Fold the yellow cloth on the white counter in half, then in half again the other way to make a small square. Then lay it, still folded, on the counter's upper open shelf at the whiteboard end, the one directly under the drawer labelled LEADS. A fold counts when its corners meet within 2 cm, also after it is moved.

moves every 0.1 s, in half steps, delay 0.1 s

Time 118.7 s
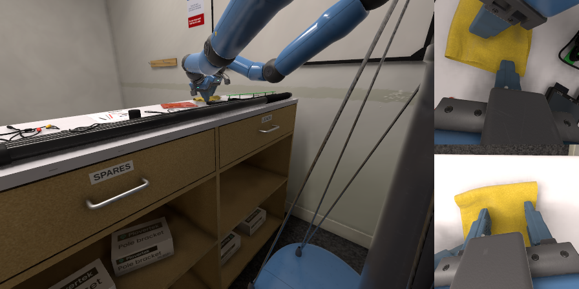C519 R480533545459588524550500586053e555500472 L481534522526575560590504456000e498485413

hold
hold
hold
R498500502
hold
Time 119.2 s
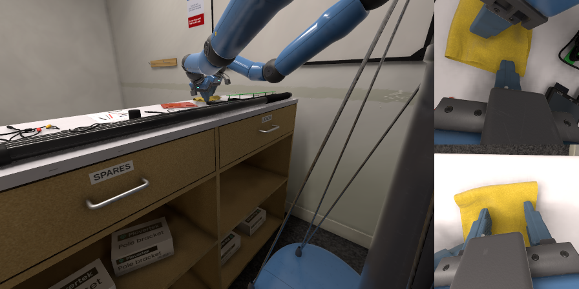C519 R480533545459588523550500587052e555500473 L481534522527575560590504456000e498485413

hold
R500500500
hold
R500506500
R500508500
R498506502
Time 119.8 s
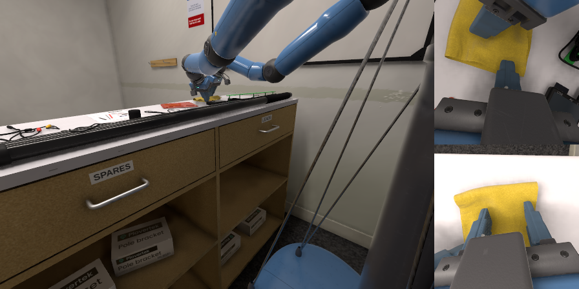C519 R480534545459588523550500587052e555500473 L481534522527575560590504456000e498485413

R496502504
R494502503
R493502505
R493502505
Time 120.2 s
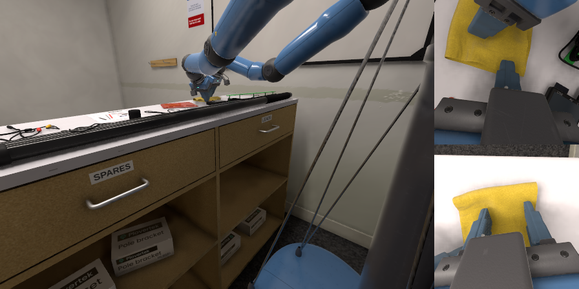C519 R479534545459588523550500587052e555499473 L481534522526575560590504456000e498485413

R493502505
hold
hold
R498500500
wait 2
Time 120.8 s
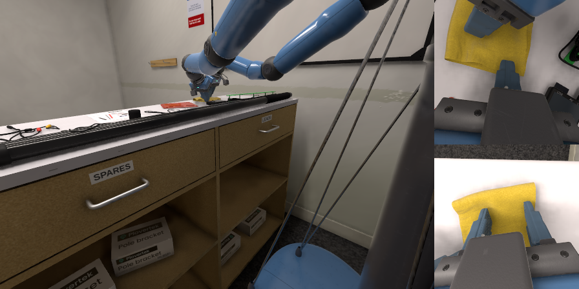C519 R478534546459588523550500587052e554498473 L481534522526575560590504456000e498485413

hold
R498502504
R495502506
R493502505
R491502505
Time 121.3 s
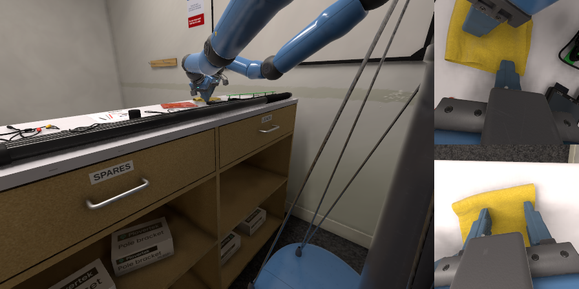C519 R477534546459588524550500587052e553497474 L481534522526575560590504456000e498485413

R491500505
R493500505
hold
R500502502
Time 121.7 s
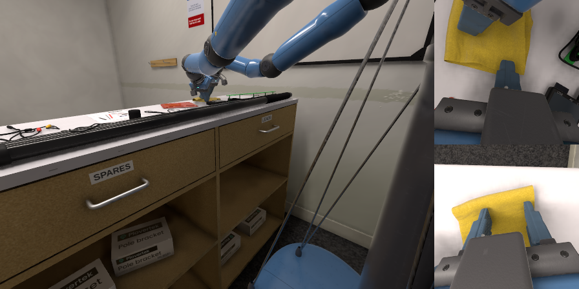C519 R476534547459588524550500587052e552495475 L481534522526575560590504456000e498485413

hold
hold
R512476499500484500497
R525452497500464500500
R535456496500450500500
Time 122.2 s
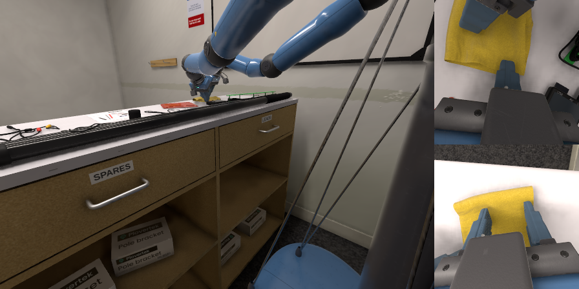C519 R478530547457588520542500591052e553495475 L481534522527575560590504456000e498485413

R539478492500442500500
R537496490500440500500
R533504490500440500500
R531510491500440498500
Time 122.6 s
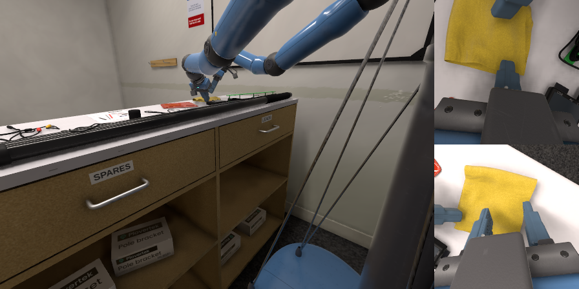C519 R486526545452588500500500600049e558493481 L481534522526575560590504456000e498485413

R529512491500444498500
R519506494498464500497
R508502499498488500497
R500500500500498500497
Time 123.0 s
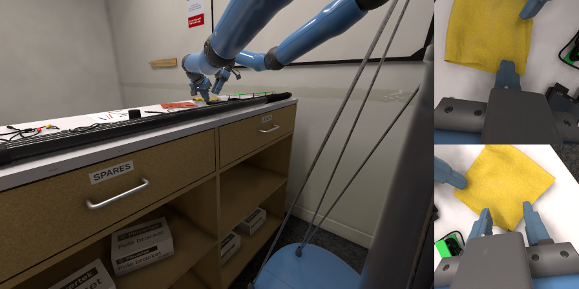C519 R491528543455588484468500595048e560487486 L481534522526575560590504456000e498485413

hold
hold
hold
R499502492504486498506 L500510496500504500500
R500500482508470497510 L497508492500508500500
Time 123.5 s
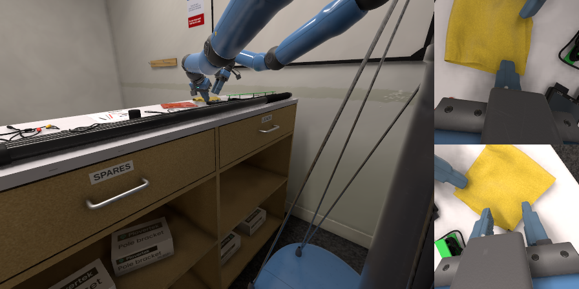C519 R491528543456588484466500594046e560487486 L481534522527575560589504455000e498485413

R498500478508464497500 L495508487498510500500
R498500478508464497514 L494508485498512502500
R500500480508466497500 L494508483500514502500
R500498480508468497507 L492508483500514500500
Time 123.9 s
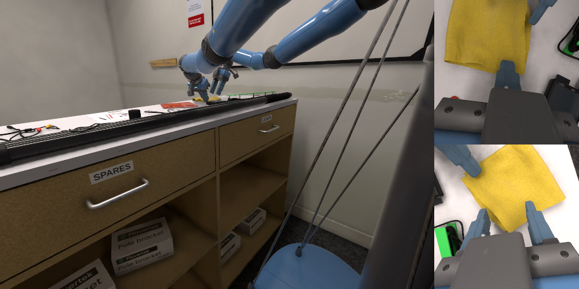C519 R491528538462590479442495582060e558486485 L480534520531575559585505448000e496483413

R498498482508470497500 L492508483498514500500
R500500484506472497500 L494508485498514502500
R499500488504478496500 L495508487500512502500
R499500490504482498500 L497508490498508502500
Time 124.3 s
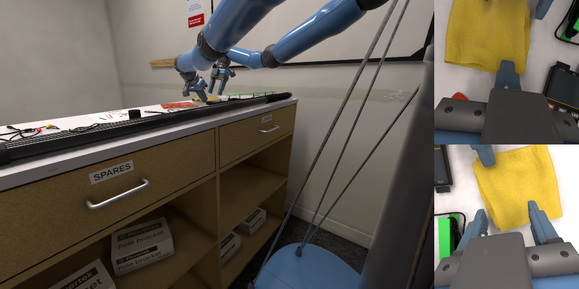C519 R491528534469592477426492567064e555485484 L479534517537575556580506440000e493479414

R501500494
R500502498500498500503
L498508496
hold
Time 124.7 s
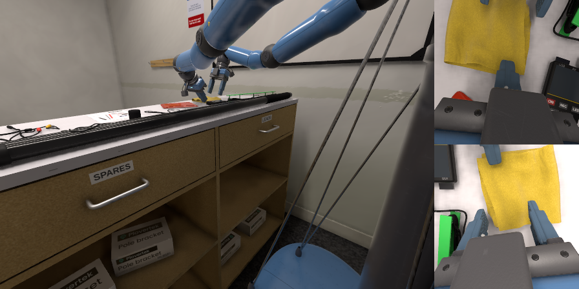C519 R491528533471593476422491562064e555485484 L479534516537575554578506438000e492478414

hold
hold
R501512492505490492500 L500496496
R504524486507482487500 L501482490
R502524486505484490500 L497466475
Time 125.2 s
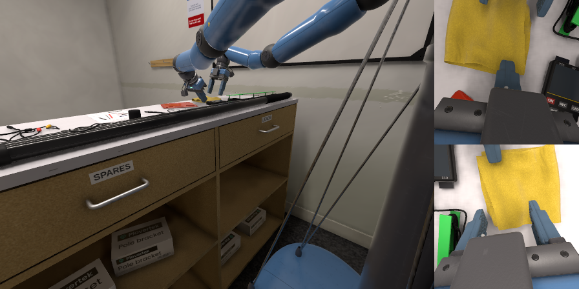C519 R491529533474594477420492559067e554485483 L478534516537575554578505438000e492479413

R499516492503488494500 L490458459
R501514494502492496500 L483460452502498500500
R500512498 L456472463506484503500
R500512500500498500500 L436486477506474505500
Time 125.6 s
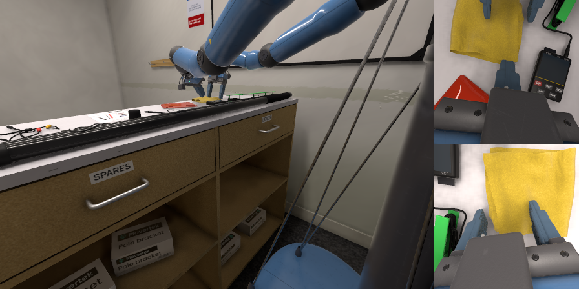C519 R491533531481596477414495551067e552484482 L476526508537575555579506439000e493492407

L455496489504482502500
R500502500
hold
hold
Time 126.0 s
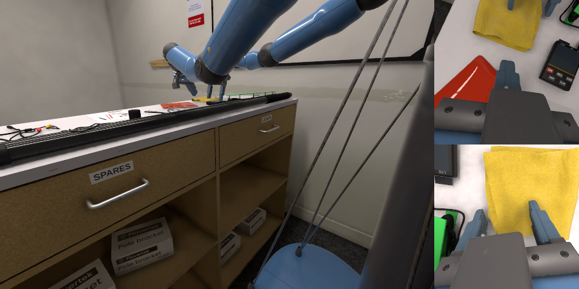C519 R491535531481596477414495550067e552484482 L467525505528574561586509449000e492497402

L502498500
hold
R500500498
hold
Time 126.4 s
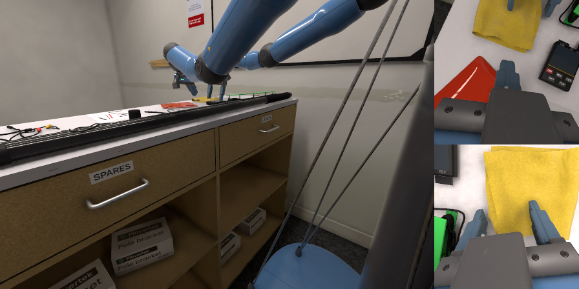C519 R491535531481596477414495550067e552484482 L467524505528574561586509449000e492497402

R502500498
hold
hold
hold
R498502500
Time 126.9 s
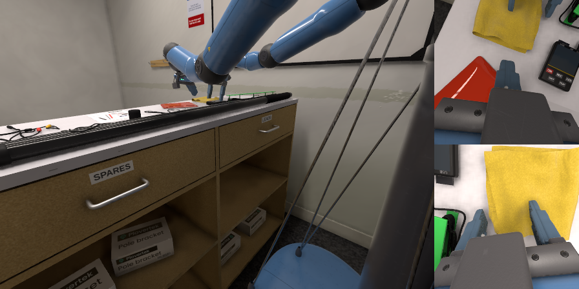C519 R491535530481596477414495550067e552485482 L467524505528574561586509449000e492497402

R498508502500500500485
R496510502
R496506502500500500471
R496506502
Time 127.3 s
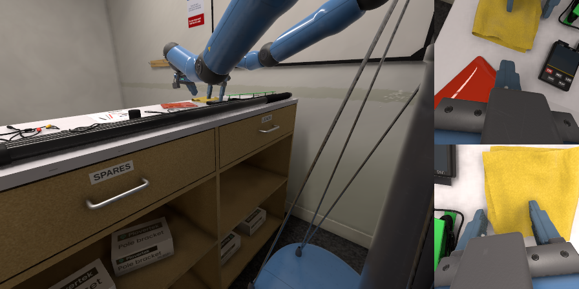C519 R491535531481596478414495550067e552484482 L468524505528574561586510449000e492497402

R494506503500500500460
R496510502498500498490
R498516500498502498490
R500520500498502498490
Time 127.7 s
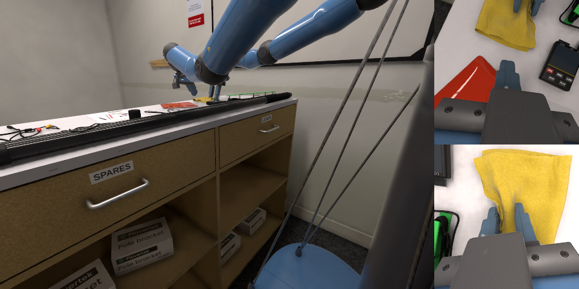C519 R489535532481596478414494550027e551481483 L467524505528574561586509449000e492497402

R498522502498500498490
R496524502498500498490
R496526502498500498490
R500528500496500496490
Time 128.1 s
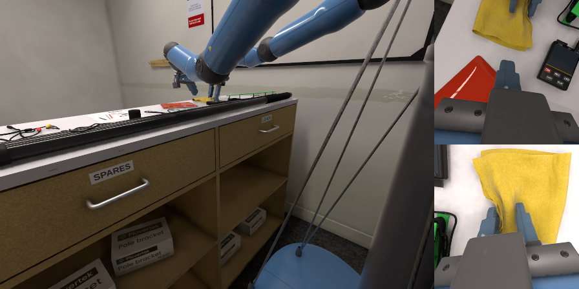C519 R488535532480596479414493550023e550479483 L468524504528574561586510449000e492497402

R502528498496500496490
R500528498498500498490 L500502504
R500528498496500498490
R502528496494500495490
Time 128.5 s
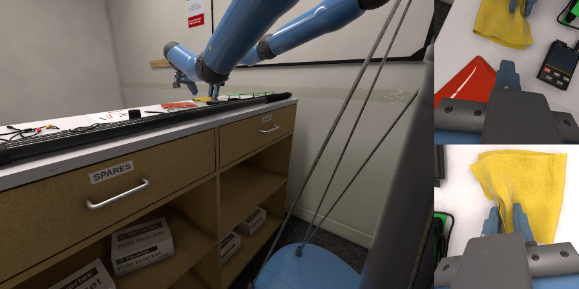C519 R487535533479596480414492550016e549477484 L468524504528574561586510449000e492497402

R507530495496500496493
R504530496498502498490 L500502504
R505530494496502496492
R507530495494500495495
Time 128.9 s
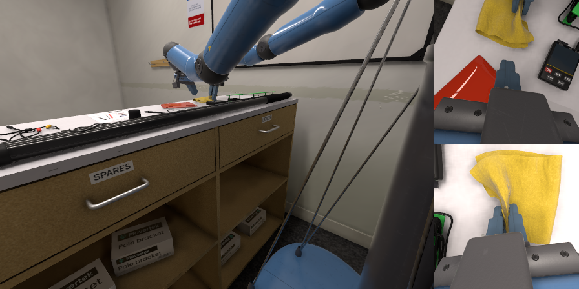C519 R487535533479596480414492550011e549477484 L468524505528574561586510449000e492497403

R507530495494500495495 L498504504
R507530495496500496495
hold
hold
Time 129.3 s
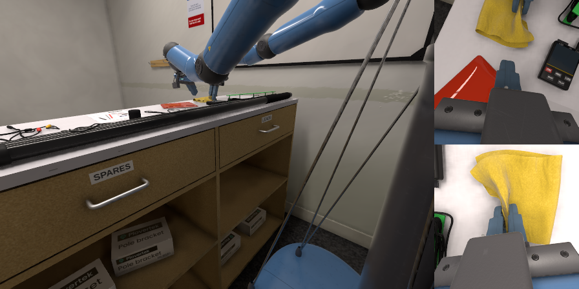C519 R487535533480596480414493550010e549476484 L468524504528574561586510449000e492497402

R508504497496502504500 L478498498502490502500
R510478497497504510500 L455494489506482505500
R506452501500506514500 L445492484506478505500
R508426499504510517500 L440484475508474505500
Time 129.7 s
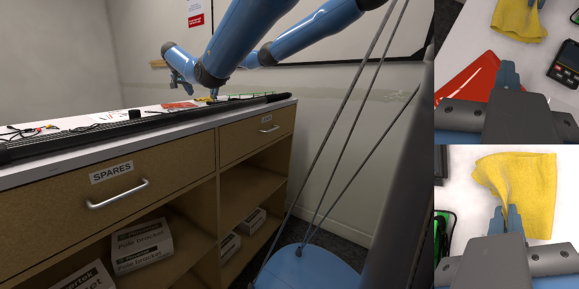C519 R488532533475595479415489552008e552483483 L461524503521573565589513457000e491499400

R512410497506516519500 L431478466511468505500
R517408496508520521500 L428476460513466506500
R517414496508524519500 L426474456513466506500
R517420496506528519500 L429472454515466506500
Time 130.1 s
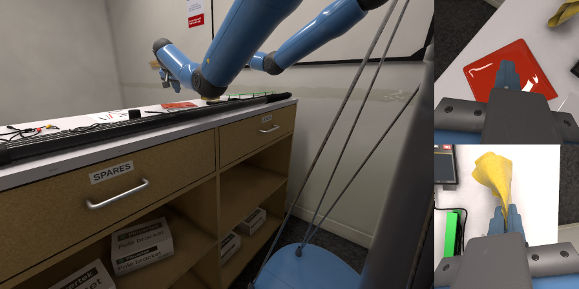C519 R491513533460591489425474561008e557492481 L446519496502568573596519481000e490506394

R519420496508528519500 L433468450515466506500
R519420494508528517500 L438466443515468506500
R521422494508526517500 L442462439517468506500
R546456503506520519500 L445460434519468506500
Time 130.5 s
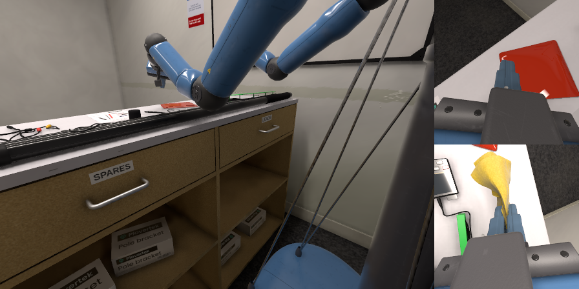C519 R495496532447585505444461573008e561498479 L432512484480558579597523508000e490513385

R577498513506512521500 L449458432519468506500
R595520511508506523500 L455456431519470506500
R600520503510504523500 L460452427521470506500
R600514491510504521500 L465448420521470506500
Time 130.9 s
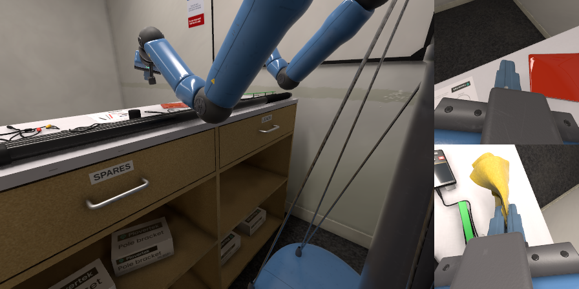C519 R512495533435574514458449575008e572508477 L421502469458545579591524534000e492519376

R599508481510506519500 L467448414523472507500
R599506479508506517500 L474448411523472507500
R599506481506504515500 L480444411523472507500
R599506479505504513500 L486442410525474509500
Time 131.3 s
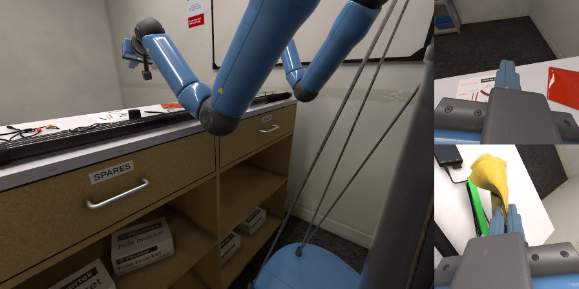C519 R534497529426563522469438573008e589520469 L414490449440529574580520557000e496525368

R600504473503504510500 L492442409525476509500
R596502464505504511500 L500442407525476509500
R591500456507504511500 L504440406525476511500
R593506458505504509500 L511440405525478511500
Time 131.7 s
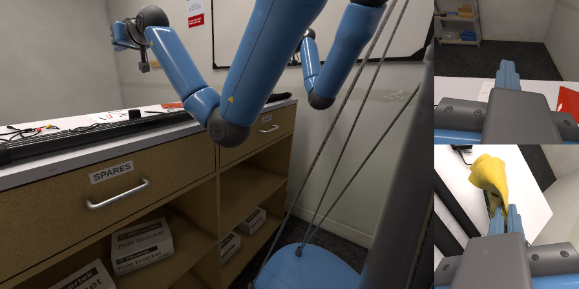C519 R556497523421555527478433571008e602527459 L413478429425511566567513574000e501529360

R596514466503506508500 L516442407525480511500
R596518466503508508500 L522444410525480511500
R593518464505508509500 L526444412523482513500
R561510475503504506500 L519462440515488510500
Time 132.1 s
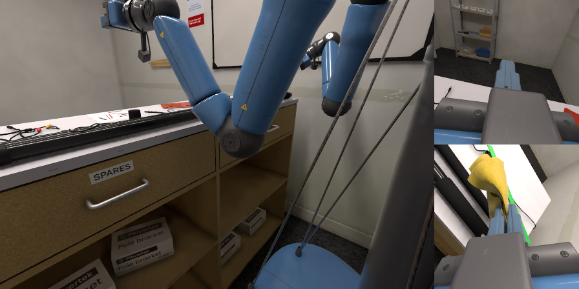C519 R576500514419549533486429569008e610532447 L417465409416493554554503584000e507533353

R521504490 L506486479
L498500500
hold
hold
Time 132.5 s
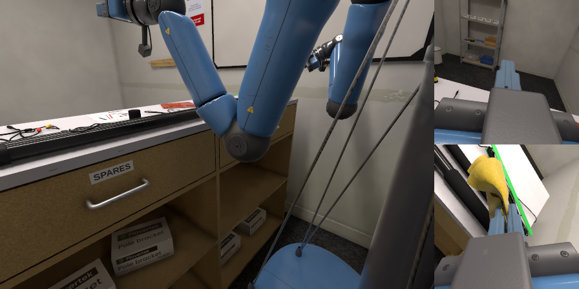C519 R581501512419547535488428569008e612534442 L419461403415488550551500586000e509534351

hold
R504498498 L502498498
R504498500 L502498498
hold
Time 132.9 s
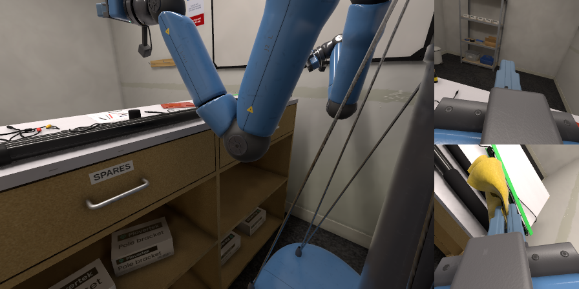C519 R582501512419547535488428569008e612534442 L419461403415488550551500586000e509534351

L500500500
R500500500
hold
hold
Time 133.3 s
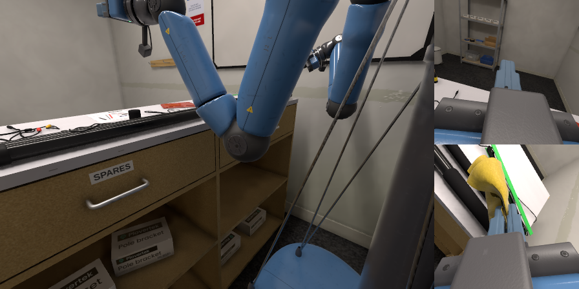C519 R582501512419547534488429569008e613534442 L419461403415488551551500586000e509534351

hold
hold
R536508480504504504500
R571522462505510509500
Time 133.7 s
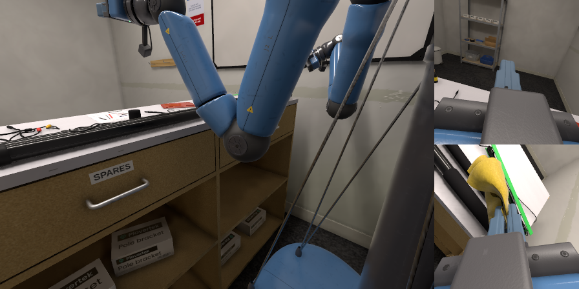C519 R583501511419547535488428569008e613534442 L419461403415488551551500586000e509534351

R579544462505510509500
R572566472501510506500 L502498498502500500500
R563578473501510506500 L500500500
R555582472501510506500
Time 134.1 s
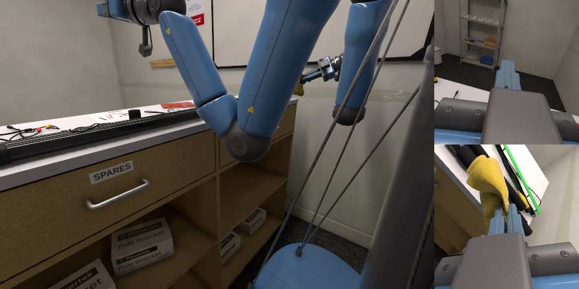C519 R599512504419541542498426567008e611537429 L420461403415488550551500586000e509534351

R547588479498508504500 L498500500
R538594486496506502500
R529600489494502501500
R521602488492500501500
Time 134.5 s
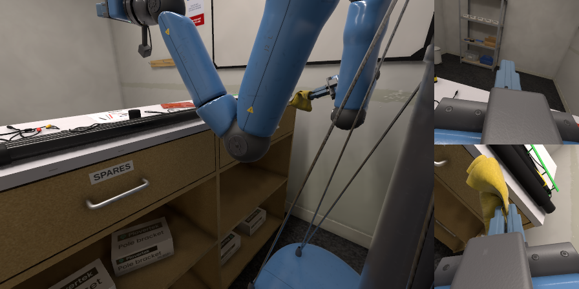C519 R609532500420539546504427568008e605537419 L419461403415488551551500586000e509534351

R514604483490498501500
R508596481490498499500
R504558486
R501520494498500500500
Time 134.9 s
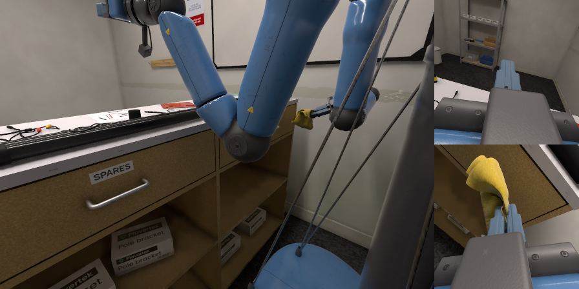C519 R611553496419541542503431573008e603537416 L419461403415488551551500586000e509534350

hold
hold
hold
hold
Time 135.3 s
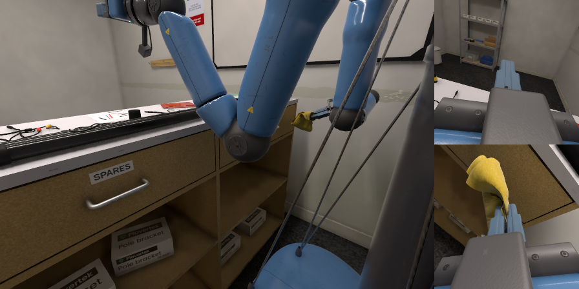C519 R611554496419541542503432573008e602537416 L419461403415488550551500586000e509534350

R500498502
R498498502
hold
hold
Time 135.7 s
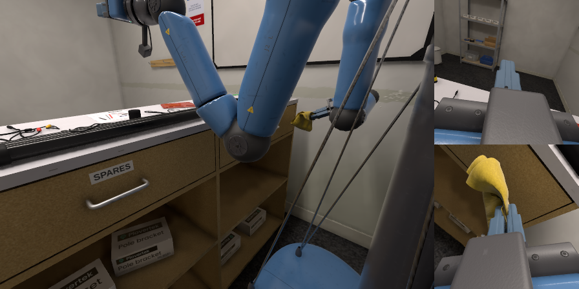C519 R611554496419541542503432573008e602537416 L419461403415488550551500586000e509534350

hold
L500500500
R500508500e500508500 L500508500e498508502
R500524500e500524500 L500524500e498524502
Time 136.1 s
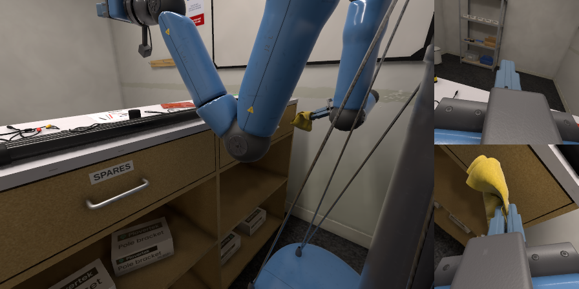C519 R611554496419541542503432573008e602537416 L419461403415488550551500586000e509534350

R500538500e500538500 L500540500e500538500
R500546500e500542500 L500546500e502544498
R500548500e500542500 L500546500e504544498
R500540500e500540500 L500540500e498540502
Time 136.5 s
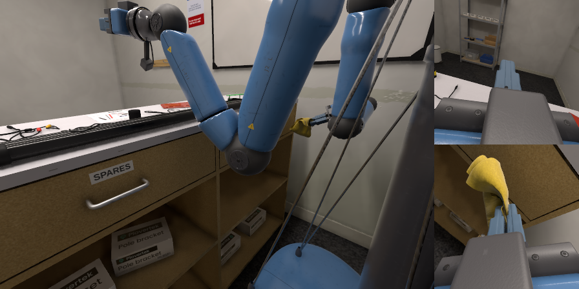C519 R611563496419541542503432573008e602545415 L419471403415488551551500586000e510541350

R500526500e500536500 L500526500e491532505
hold
hold
hold
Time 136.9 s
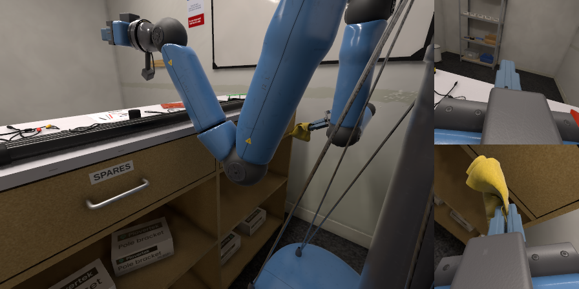C519 R611568496419541542503432573008e602552416 L419475403415488550551500586000e509548351

hold
hold
R489542507498500502500 L500502500
R478584514496500504500
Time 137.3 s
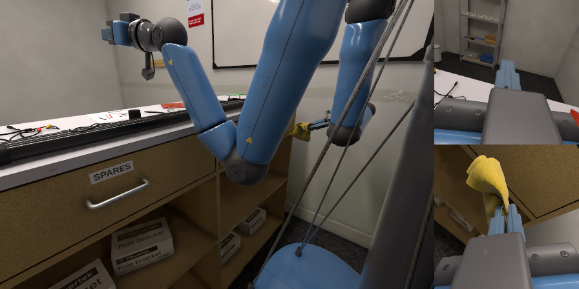C519 R611569496419541542503432573008e602551416 L419475403415488551551500586000e509548351

R471598509494500503500
R470598503494500501500
R466598494492498497500
R463592492492498497500
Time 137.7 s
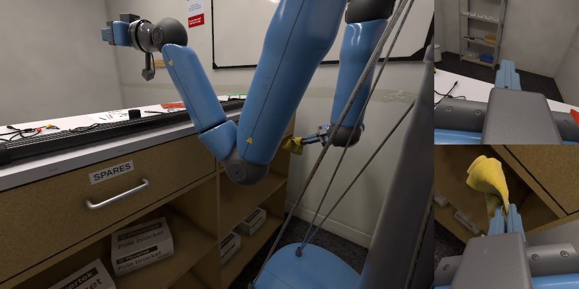C519 R604590498418541540504435576008e602551415 L419475403415488551551500586000e509548350

R449580504
R434568519498500500500
R425564522496502500500
R424564516494502497500
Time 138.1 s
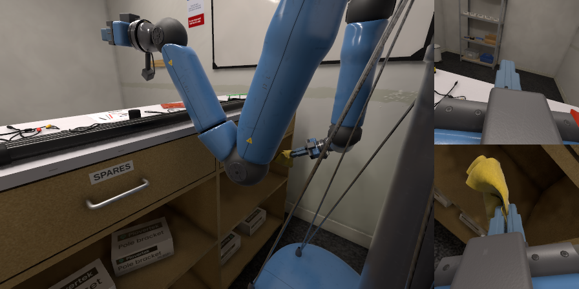C519 R592608500418543537503438578008e602551415 L419475403415488550551500586000e509548350

R425566506494502495500
R425566502494502495500
R423556508492502495500
R418540515495502493500
